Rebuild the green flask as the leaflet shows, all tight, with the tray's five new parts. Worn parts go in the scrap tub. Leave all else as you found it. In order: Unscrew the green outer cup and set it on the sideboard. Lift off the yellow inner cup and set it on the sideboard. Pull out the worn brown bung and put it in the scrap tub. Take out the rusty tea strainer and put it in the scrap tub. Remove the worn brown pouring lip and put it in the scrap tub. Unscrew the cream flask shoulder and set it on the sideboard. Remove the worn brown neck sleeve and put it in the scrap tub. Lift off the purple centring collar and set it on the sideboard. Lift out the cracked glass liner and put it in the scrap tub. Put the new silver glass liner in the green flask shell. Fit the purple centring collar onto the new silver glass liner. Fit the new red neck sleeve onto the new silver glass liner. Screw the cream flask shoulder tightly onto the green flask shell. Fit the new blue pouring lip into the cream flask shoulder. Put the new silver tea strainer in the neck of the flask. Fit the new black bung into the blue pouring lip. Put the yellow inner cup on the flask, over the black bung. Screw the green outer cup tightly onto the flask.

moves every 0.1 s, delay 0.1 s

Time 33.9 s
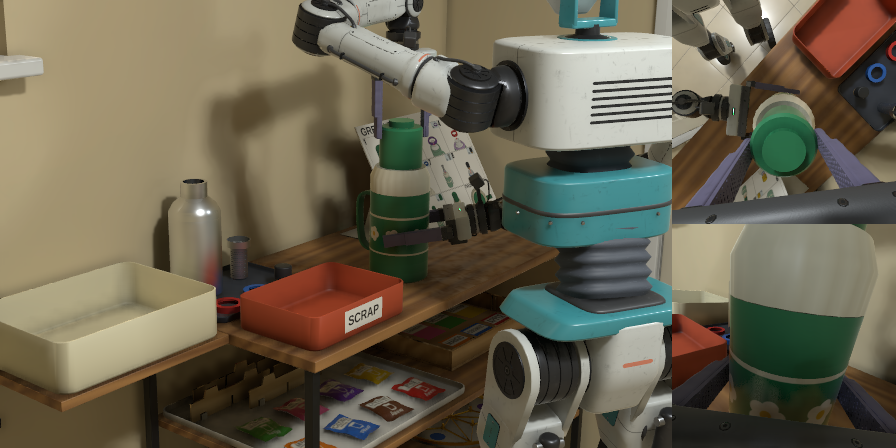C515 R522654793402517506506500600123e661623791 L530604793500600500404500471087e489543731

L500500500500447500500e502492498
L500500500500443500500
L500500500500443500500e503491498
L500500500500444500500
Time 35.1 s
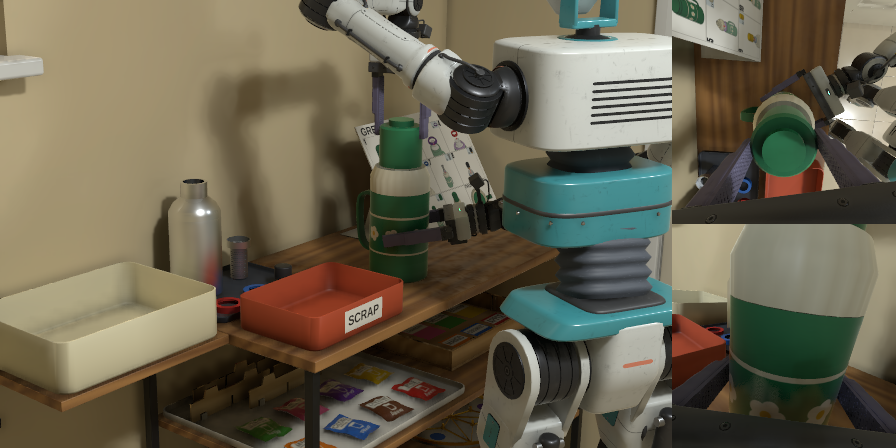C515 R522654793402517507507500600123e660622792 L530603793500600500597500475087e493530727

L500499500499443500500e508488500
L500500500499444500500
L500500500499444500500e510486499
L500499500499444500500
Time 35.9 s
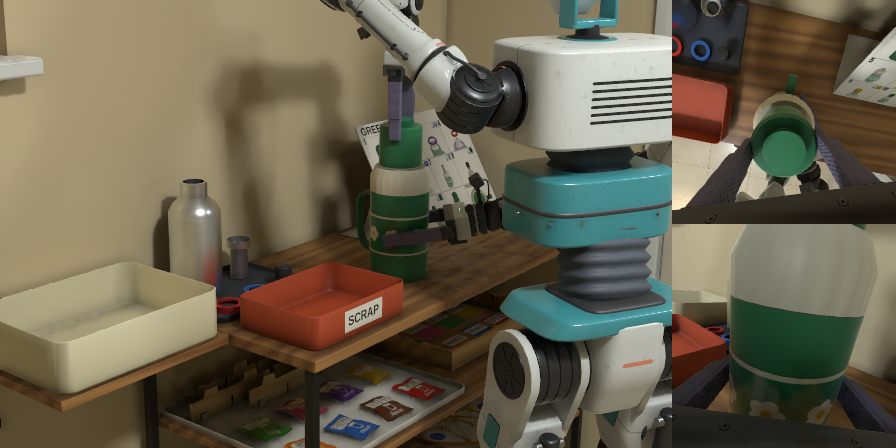C515 R522654793402517507507500600123e660622793 L530603793500600500522500598087e498523726

L500499500499445500500e500501501
L500499500499452500500
L500499500499462500500
L500500500499478500500
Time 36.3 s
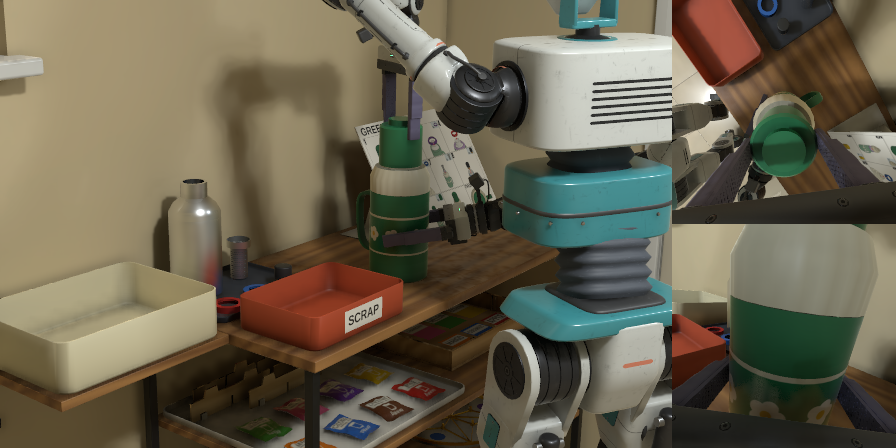C515 R522654794402518507507500600123e660622792 L530603793500600500449500586087e499522726

hold
hold
hold
L500500500500500499514
hold
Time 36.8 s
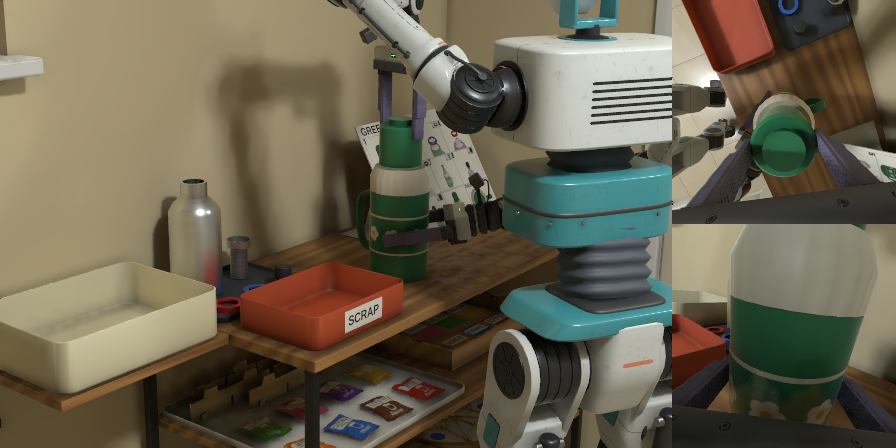C515 R522654794402517507507500600123e660622792 L530603793500600500439500579087e500521726

hold
hold
hold
L500500499
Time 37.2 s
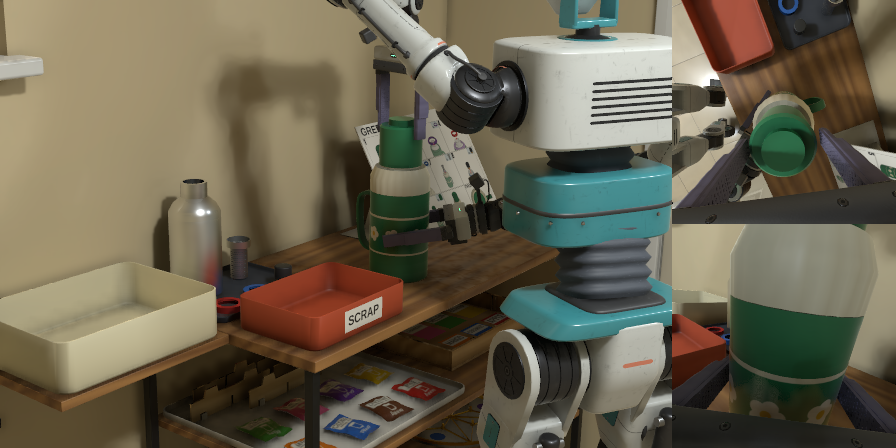C515 R522654793402517507507500600123e660622792 L530603793500600500438500579101e499521726

L500500499499509500500
L500500500500523500500
L500500500500538500500
L500500500500549500500e493510502
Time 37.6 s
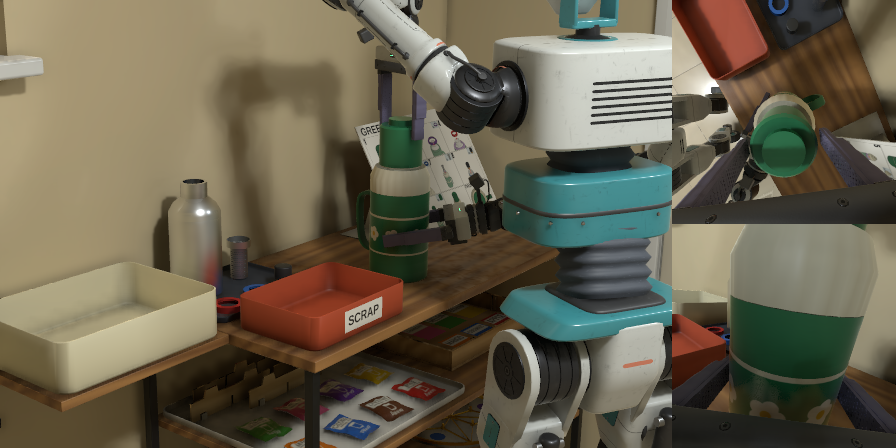C515 R522654793402517507507500600123e660622792 L530603793500600500452500588101e498523726

L500500500500555500500
L500500500500557500500e493511502
L500501500500558499500
L500500500500558499500e494511502
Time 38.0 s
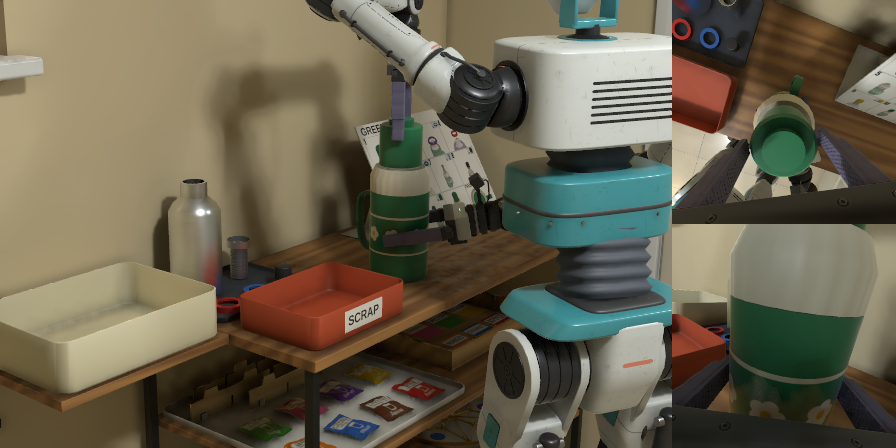C515 R522654793402517507507500600123e660622792 L530603793500600500539500592101e494529728

L500500500500557500500
L501500500500557500500
L500501500500558500500e496510502
L500500500500558500500
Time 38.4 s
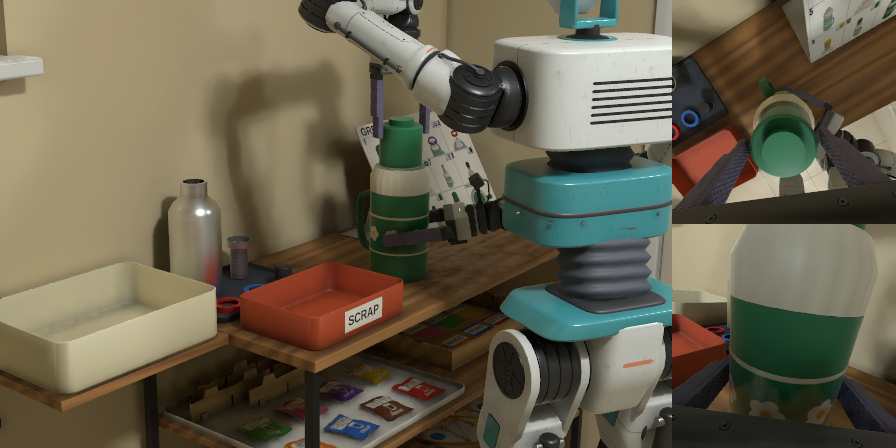C515 R522654793402517507507500600123e660622792 L530603793500600499592500540101e492533728

L500499500500557500500
L500500500500557499500e496509502
L500501500500557499500
L500500500501557500500e497507501
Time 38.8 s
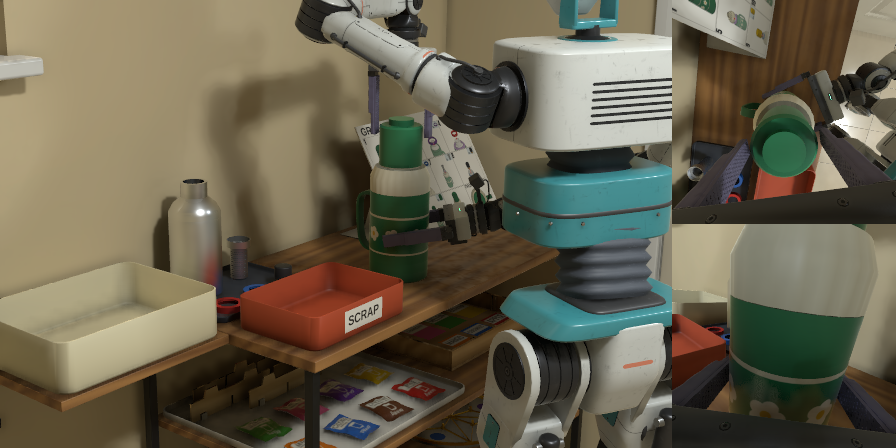C515 R522654794402517507507500600123e660622792 L530603793501600499584499446101e490538730

L500500500501558500500
L500500500500558500500e498507502
L500501500500557500500
L500500500500557500500
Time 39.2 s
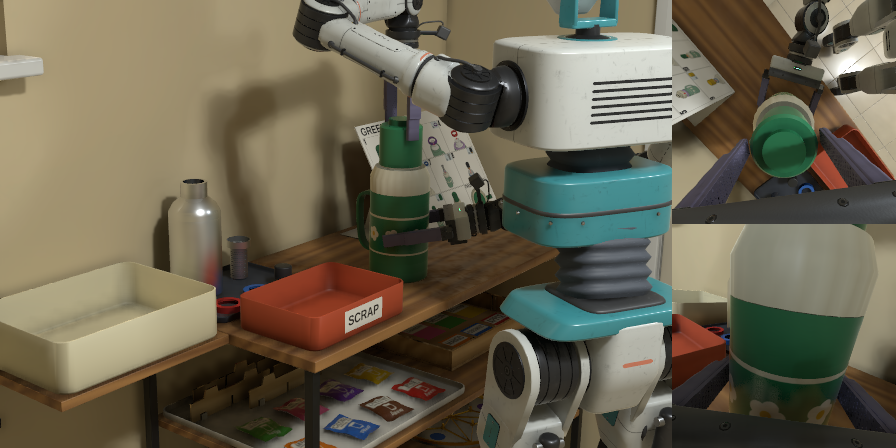C515 R522654794402517507507500600123e660622792 L530603793500600500524499403101e489541730

L500500500500553500500e499505501
L500500500500545500500
L500499500501530500500
L500500500500513500500
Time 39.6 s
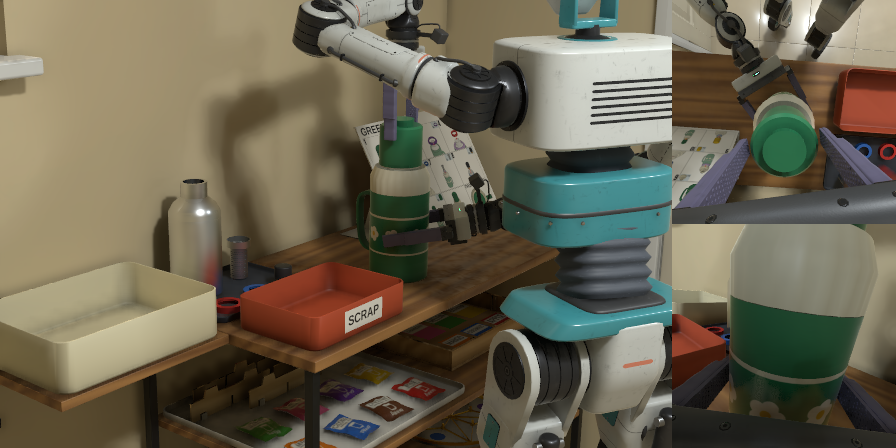C515 R522654793402517507507500600123e660622792 L530603793500600499449499414101e489544731

L500500500500503500500
hold
hold
L500500500500500500460
L500500500500500500460
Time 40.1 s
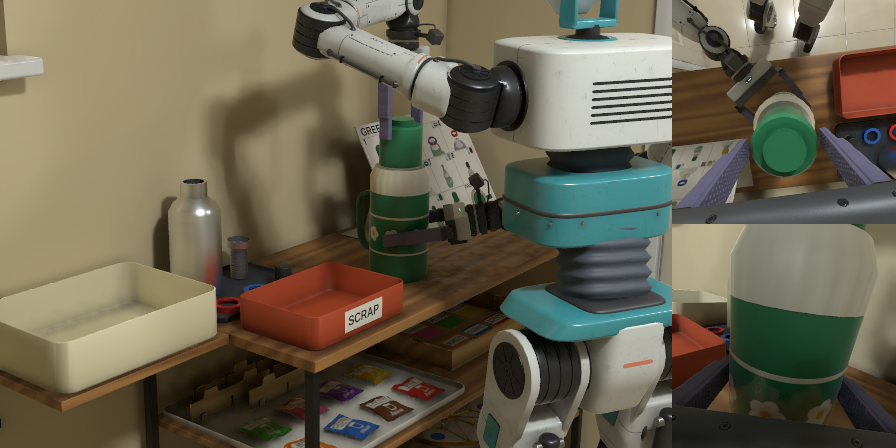C515 R522654793402517507507500600123e660622792 L530603793500600500439500421101e489544731

L500500500500500500460
L500500500500500500460
L500500500500500500490
L500500500500500500490
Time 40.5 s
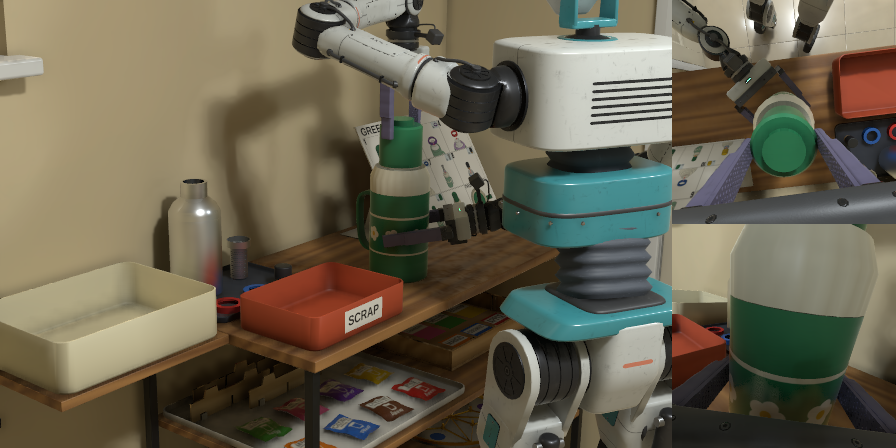C515 R522654794402517507507500600123e660622792 L530603793500600500439500421087e489544731

L500500500500491500490
L500500500500477500500
L500500500500462500500e501494498
L500500500500451500500
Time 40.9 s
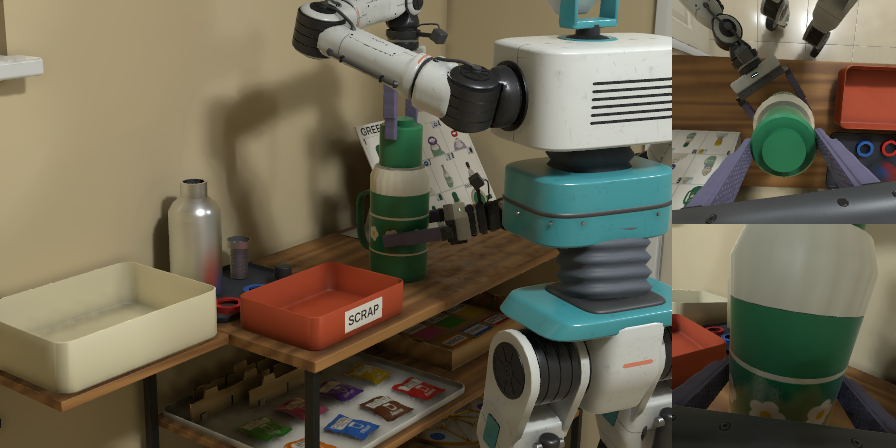C515 R522654793402517507507500600123e660622792 L530603793500600500459500409087e489544731

L500500500500445500500e502491497
L500500500500443500500
L500500500500442500500
L500500500500442500500e503490498
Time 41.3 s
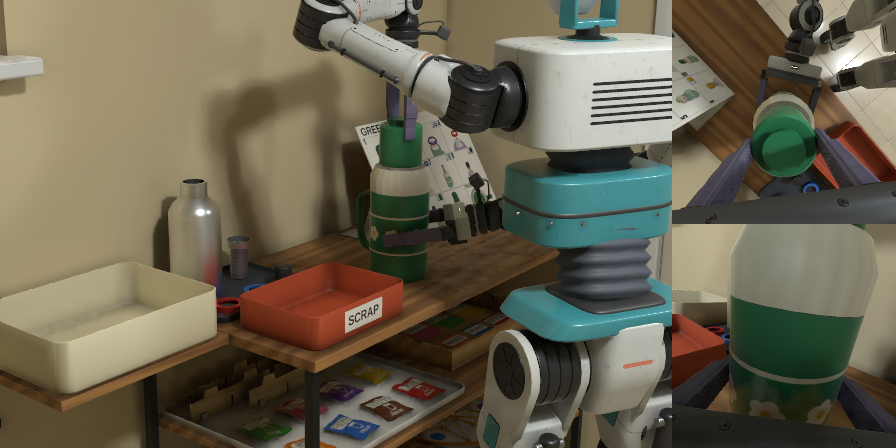C515 R522654793402517507507500600123e660622792 L530603793500600500549500413087e490540730

L500500500499443500500
L500500500499443500500
L500500499499442500500e504490498
L500500499499442500500
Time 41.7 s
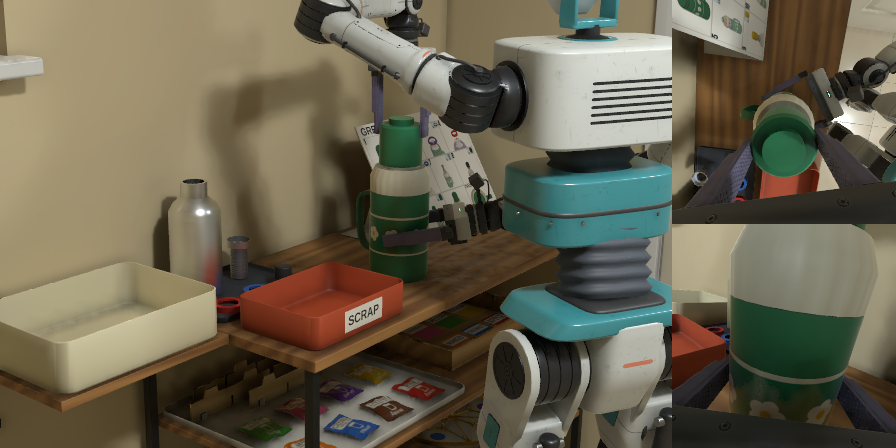C515 R522654793402517507507500600123e660622792 L530603793500600500598500481087e491536728

L500500500499443500500
L500500500499443500500e506489499
L500500500499442500500
L500500500499442500500e507488499
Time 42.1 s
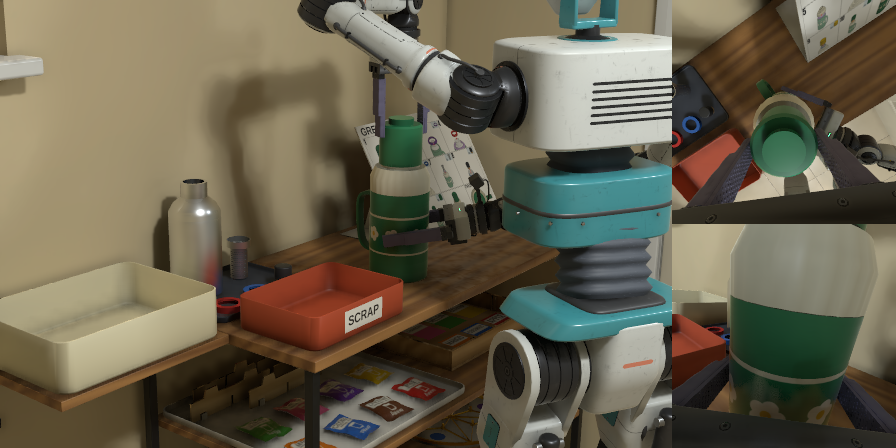C515 R522654793402517507507500600123e660622792 L530602793500600501584500554087e492532728

L500500500499443500500
L500500500499443500500e508488499
L500500500499442500500
L500500500499442500500e509487499
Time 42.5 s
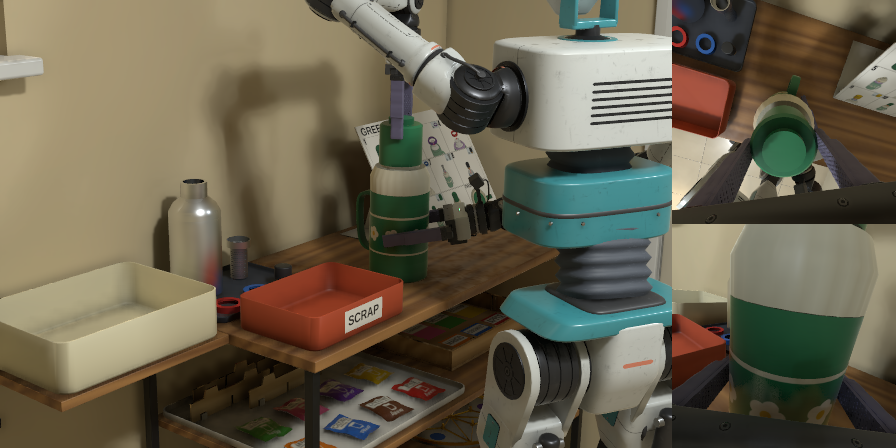C515 R522654793402517507507500600123e660622793 L530602793500600501502499600087e496526726

L500499500499447500500
L500498499499456499500
L500497499499470499500
L501498500499486500500
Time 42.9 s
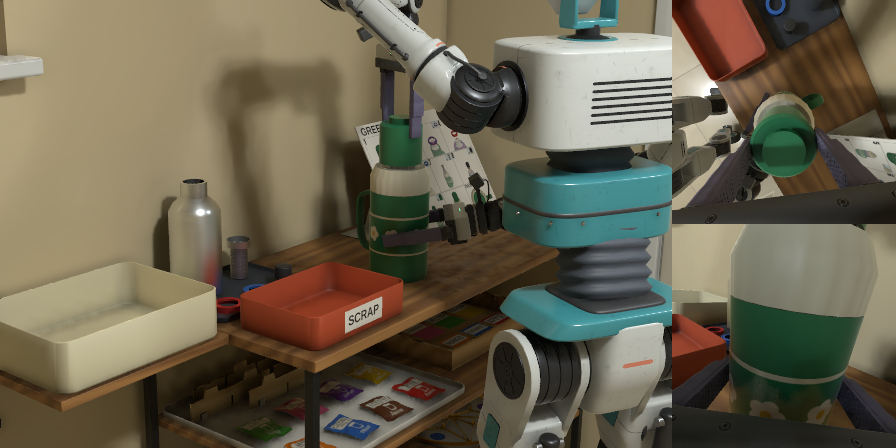C515 R522654793402517507507500600123e660622792 L530602793501600500441501581087e498522726

L501499500
hold
hold
L500485500e503493496
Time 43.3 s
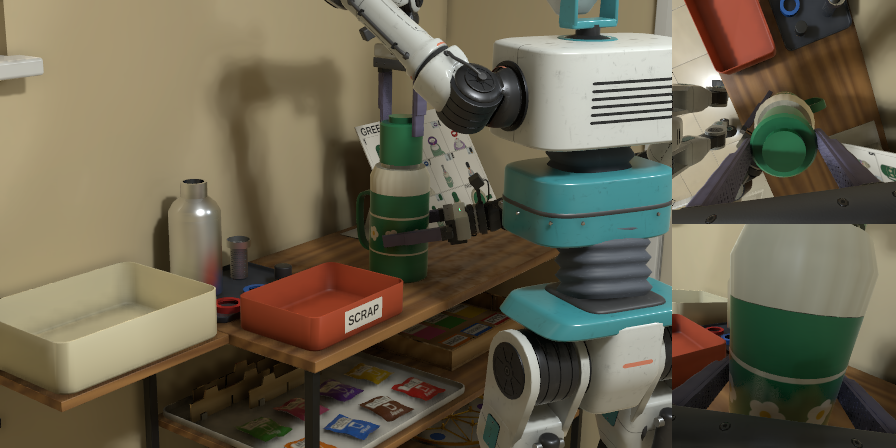C515 R522654793402517507507500600123e660622792 L530602793500600499438501579087e499522726

L500469500e506488493
L501457500e508487492
L498455499500501500500e507488493
L489463494500504500500
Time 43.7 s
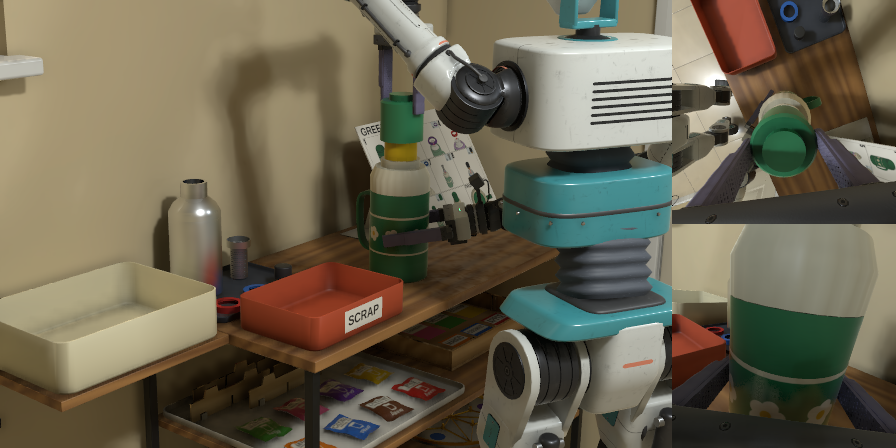C515 R522654793402517507507500600123e660622792 L530585793501600500439501579087e502517723

L477475488500507500500
L461489481500511500500
L451503476500515500500
L452522477500519500500e472520471
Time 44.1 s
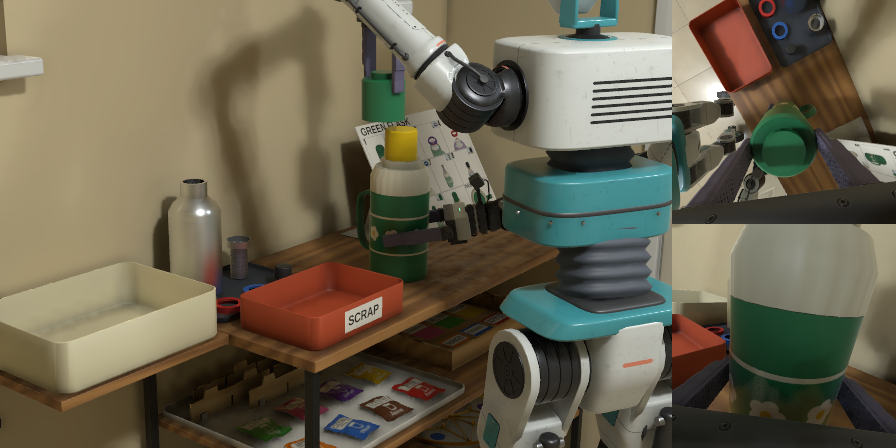C515 R522654794402517507507500600123e660622792 L518579787501600500450500587087e497518717

L460539481500521501500e475524477
L471552488500522501500e477530487
L481559495500522500500e478536496
L489562499500522500500e483533502
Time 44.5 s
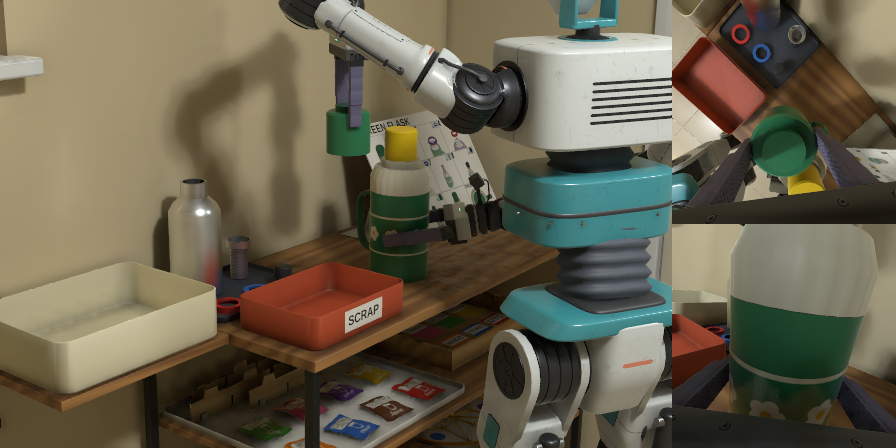C515 R522654794402517507507500600123e660622792 L502597780501600500480500598087e485529707

L494563501500523500500e489527505
L497563502500523500500
L499563503501522500500e492531510
L500563503501520500500e493532510
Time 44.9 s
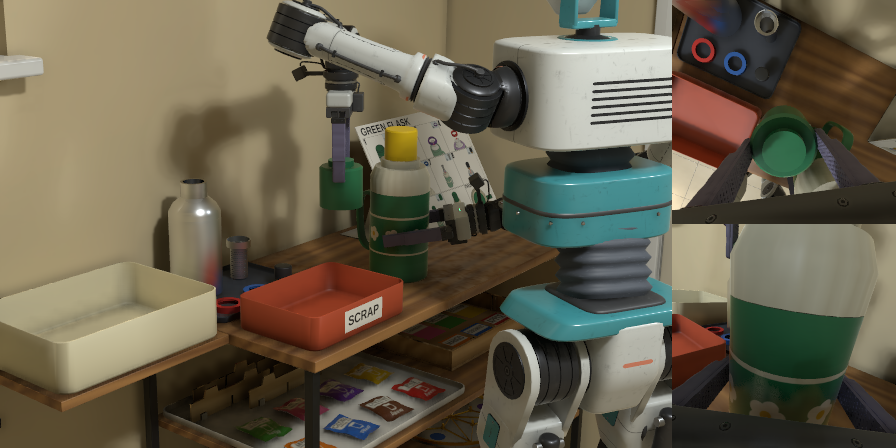C515 R522654794402517507507500600123e660622792 L499625780501600499514501599087e480542709

L501563503501518500500e497528513
L501561503501516500500e500524515
L501556502501513500500
L500543501501508500500
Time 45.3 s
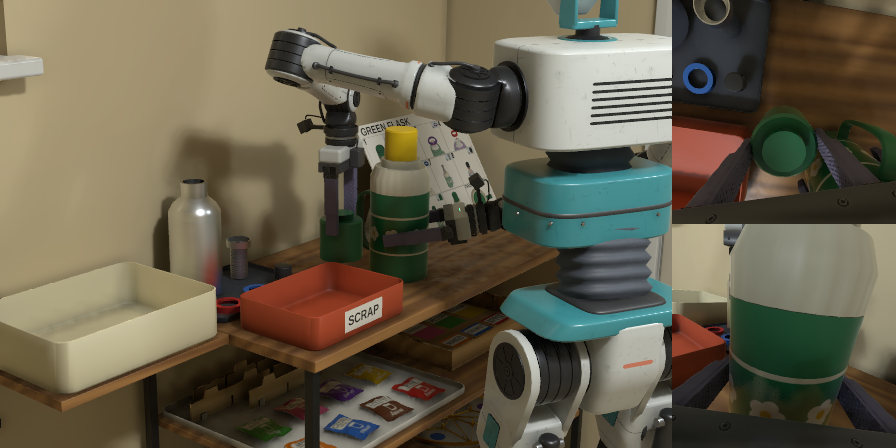C515 R522654794402517507507500600123e660622793 L500655782501600500542500591087e478557717

L500528500e499520504
L500512500e499514501
L500503500
hold
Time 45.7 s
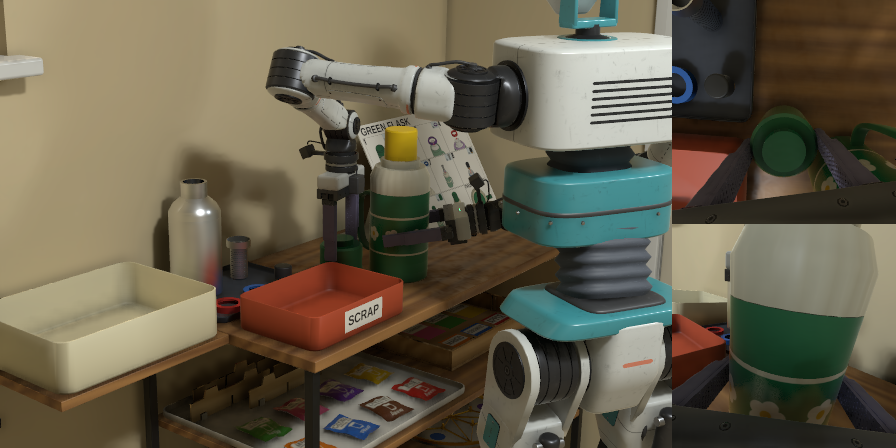C515 R522654794402517507507500600123e661622792 L500663782501600500544500590087e478562718

hold
L500500500500500500515
hold
hold
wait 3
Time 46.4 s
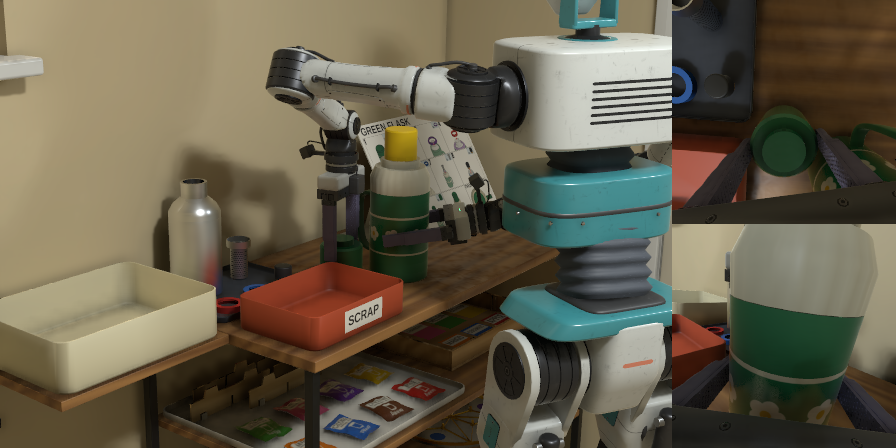C515 R522654794402517507507500600123e660622792 L500663782500600500544499590102e478562717

L500490500
L500473500
L498456501500503500500
L495446505499509500500
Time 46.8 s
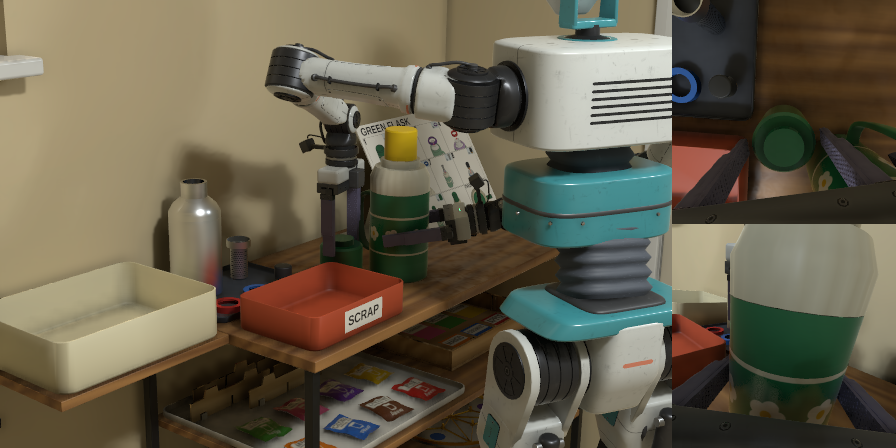C515 R522654794402517507507500600123e660622792 L499655782500600501545499590102e477558714

L493441509499515500500e503477498
L493440513500518500500
L494440516500520500500
L497440517499522500500
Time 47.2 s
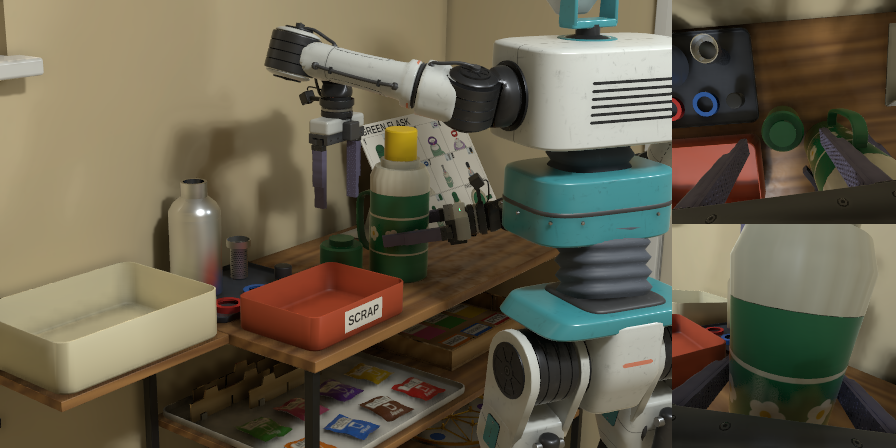C515 R522654794402517507507500600123e660622792 L497632786500600501561499579102e478551713

L504440517499523500500e512478515
L512442516500523500500e515475517
L523447514500523500500
L536455510500523501500
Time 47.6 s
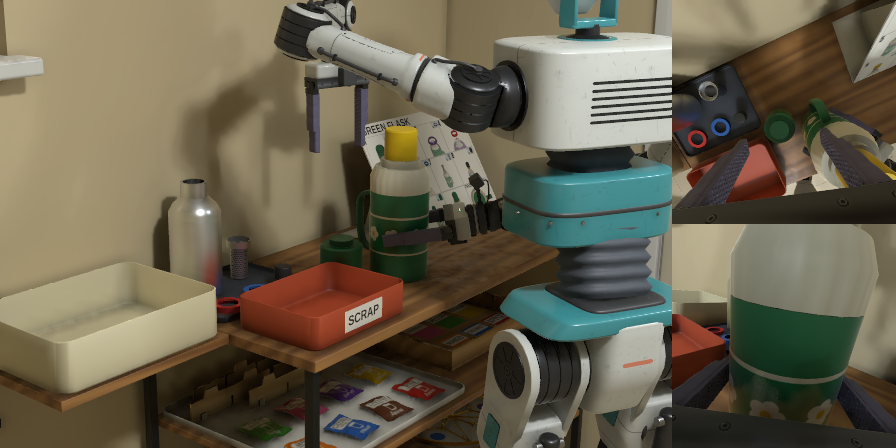C515 R522654794402517507507500600123e660622792 L498606793501600500584499554102e483542719

L548468504500522501500
L556484498500520500500e514487514
L552501495500516500500e511492511
L541515494500512499500
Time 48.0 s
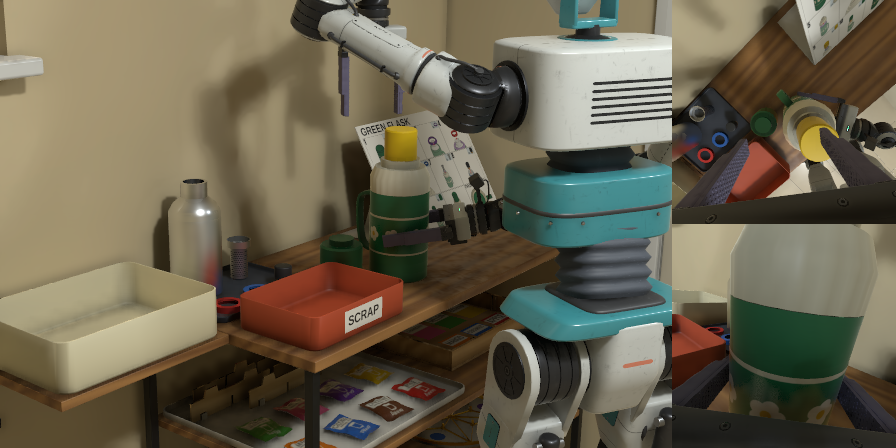C515 R522654793402517507507500600123e660622792 L518592795500600500597500524102e490535726

L525525496500507499500
L510530498500503499500
L502525499
L500512500
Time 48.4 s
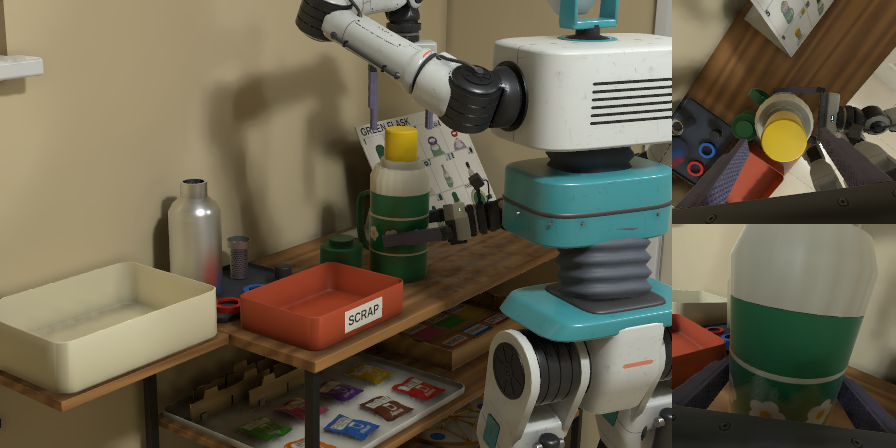C515 R522654793402517507507500600123e660622792 L530601793500600500599500512102e491537729

hold
L500500500
hold
L499500500500500500460
L500500500500500500460
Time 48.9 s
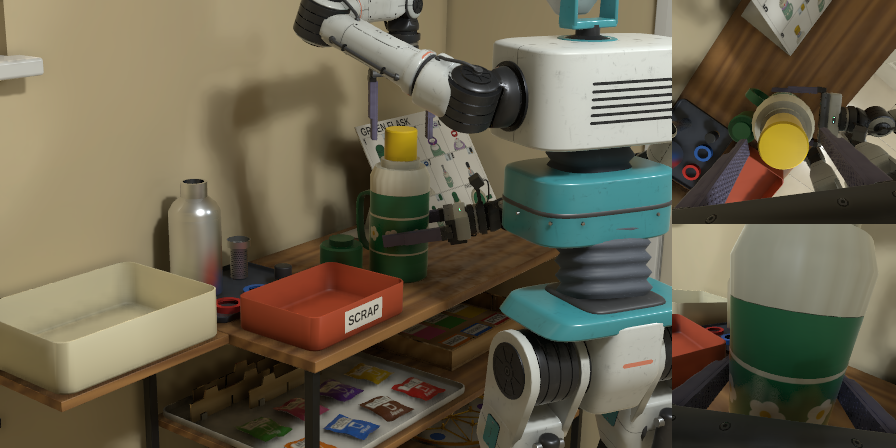C515 R522654794402517507507500600123e660622792 L530604793500600500599500512102e490539729

L500500500500500500460
hold
hold
L500500500500500500460
L500500500500500500490
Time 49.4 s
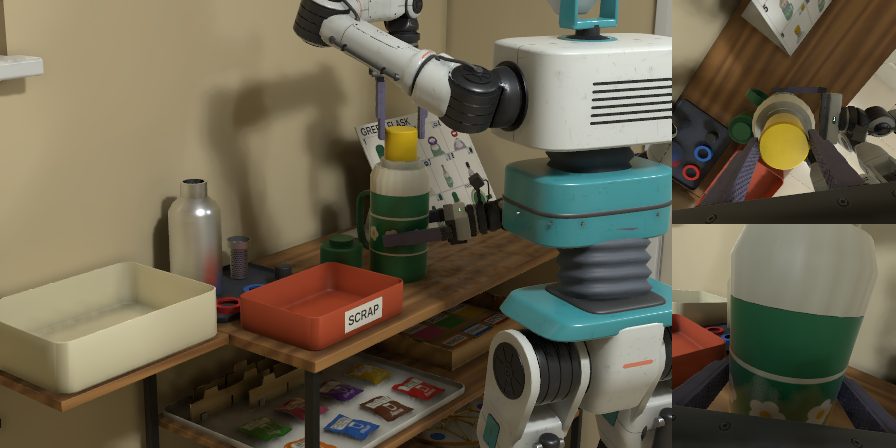C515 R522654794402517507507500600123e660622792 L530605793500600500599500512067e490539729

L500500500500500500490
L500500500500500500490
hold
hold
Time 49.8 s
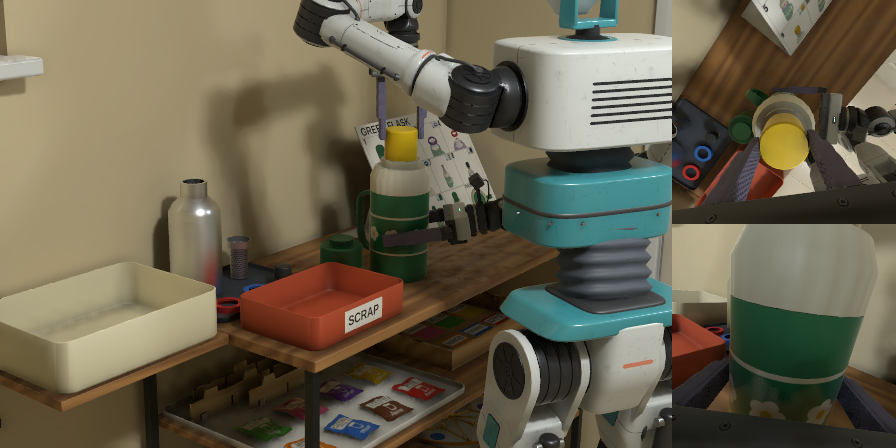C515 R522654794402517507507500600123e660622792 L530605793501600500599499512066e490539729

hold
L500493500
L500481500
L500470500e505486497
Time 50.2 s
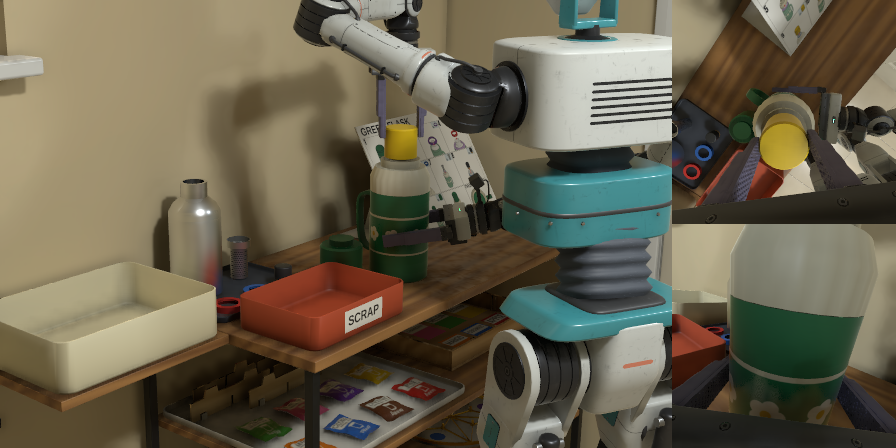C515 R522654794402517507507500600123e660622792 L530601793501600500599499512066e490537729

L500465499e507483498
L498467492e503486493
L495475480
L490491465
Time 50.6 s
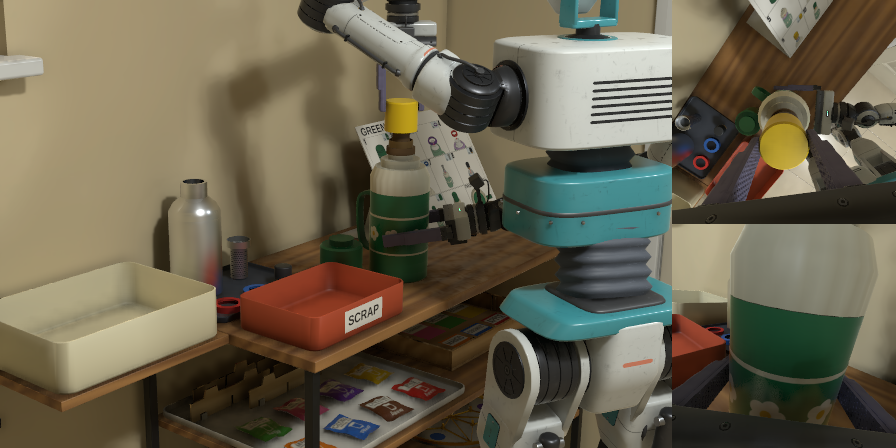C515 R522654794402517507507500600123e660622792 L529587789500600500599500512066e491532725

L485511451
L485531449
L489547457499501500500e478524464
L494558467e484525474
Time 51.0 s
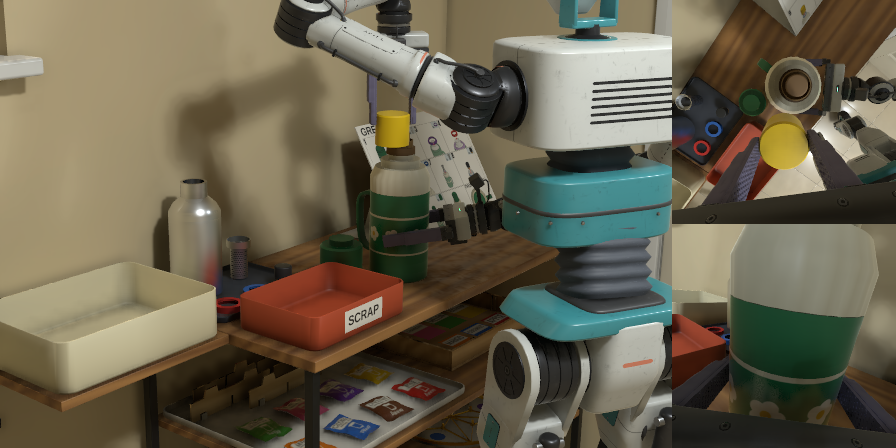C515 R522654793402517507507500600123e661622792 L524596771500600501599500512066e482537711

L498563476e488526484
L501566484e491527494
L503567489500501500500e494525501
L505567493e496524507
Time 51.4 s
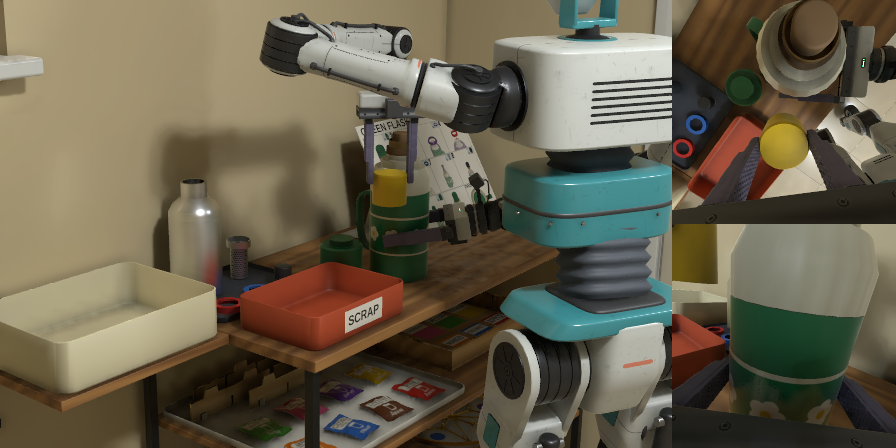C515 R522654794402517507507500600123e660622792 L523628761500600500599500510066e476551704

L506566496e498523512
L505566498e500524516
L504564500e501526517
L503554500501501500500e502523515
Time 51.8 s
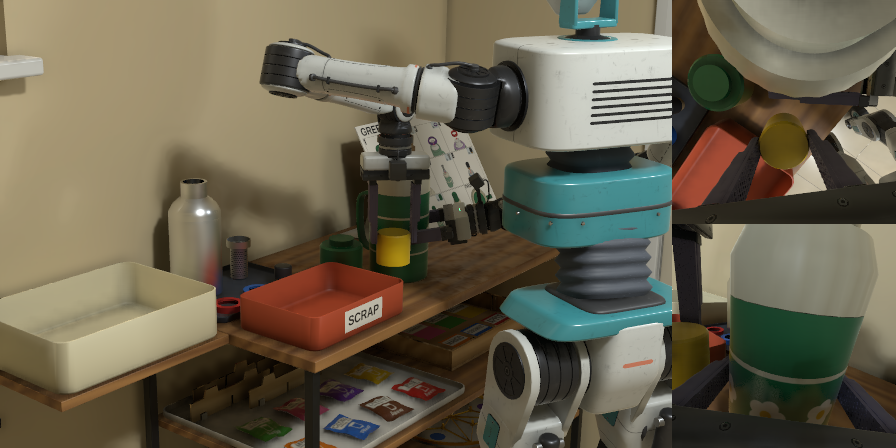C515 R522654794402517507507500600123e660622792 L525653760500600499600500510066e476558709

L501537500e502516510
L500520501
hold
L499501500
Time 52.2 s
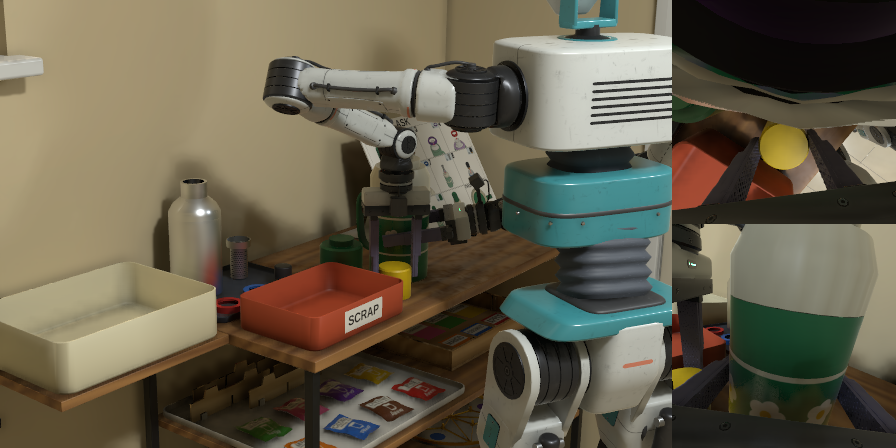C515 R522654794402517507507500600123e660622792 L526667760500600500600500509066e477566714

L499500500
hold
L500500500500500500514
hold
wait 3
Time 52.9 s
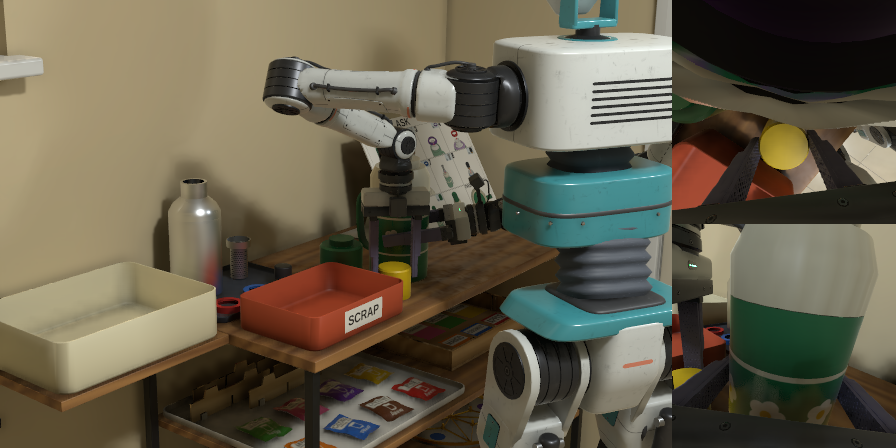C515 R522654794402517507507500600123e660622792 L526667760500600500600500509075e477566714

hold
L500494500
L500484500
L502468502500498500500
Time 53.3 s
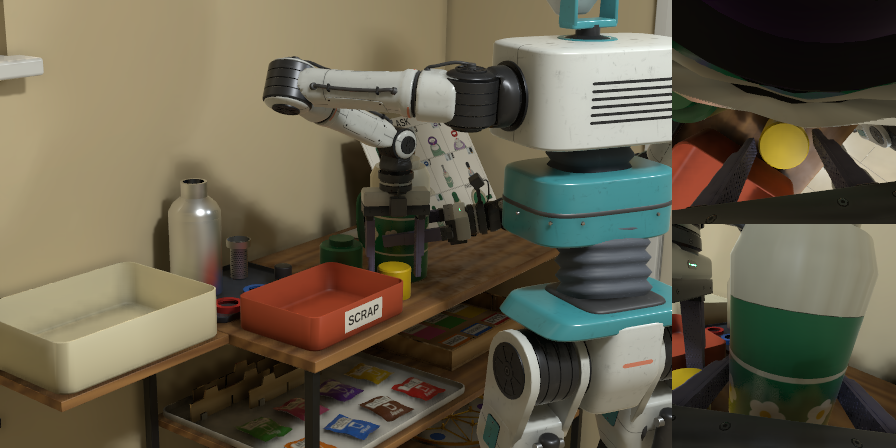C515 R522654794402517507507500600123e660622792 L526667760500600500600500509080e477566714

L505451504500495500500
L508440508499492500500e501472497
L512438511499490500500e506469506
L515438517499489500500e510469513
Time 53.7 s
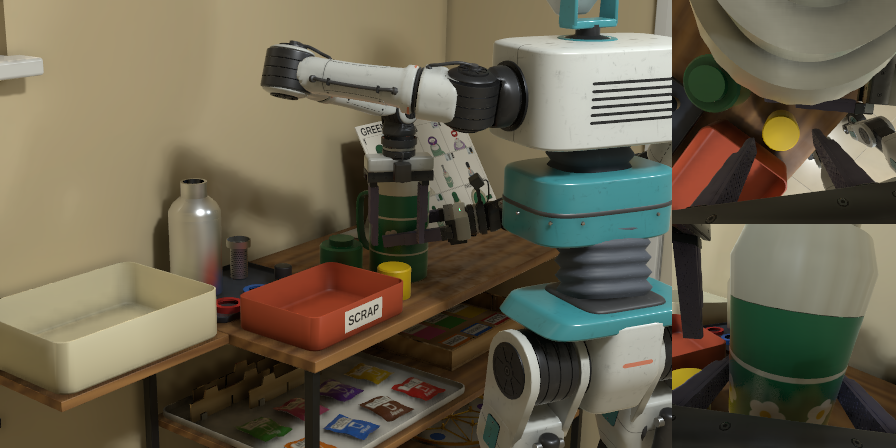C515 R522654794402517507507500600123e660622792 L528647762500600501599500516080e476558711

L515439522499488500500
L512441527499487500500
L507443533500487500500
L500448539500489500500e518476520
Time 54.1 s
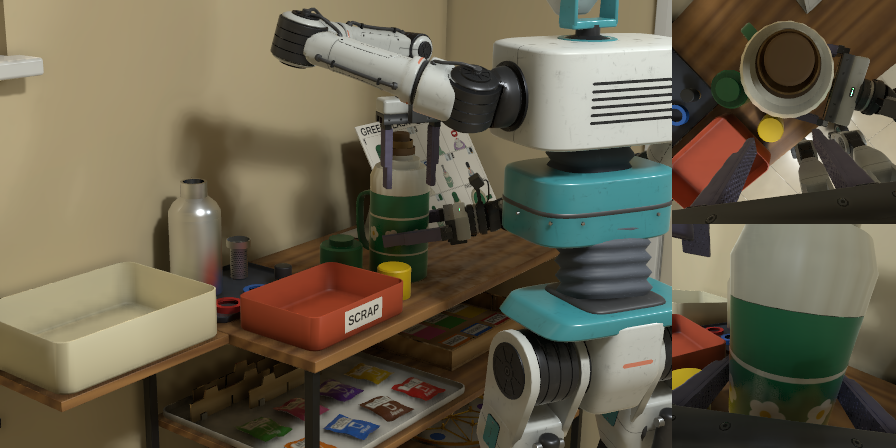C515 R522654794402517507507500600123e660622792 L533621771500600500594500533080e481545717

L494454543500490500500e519479521
L491467540500492500500e517486520
L491482531500495500500
L493499519
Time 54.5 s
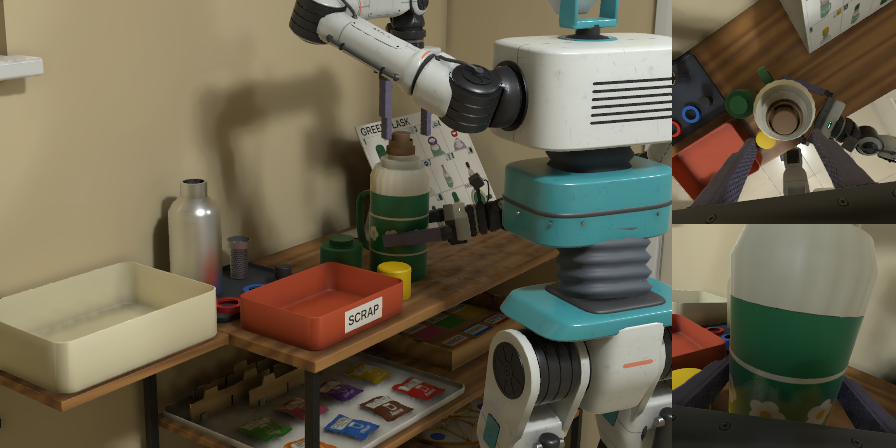C515 R522654793402517507507500600123e660622792 L532601788500600500588500547080e489536726

L497514508501499500500
L499517502
L500509500
hold
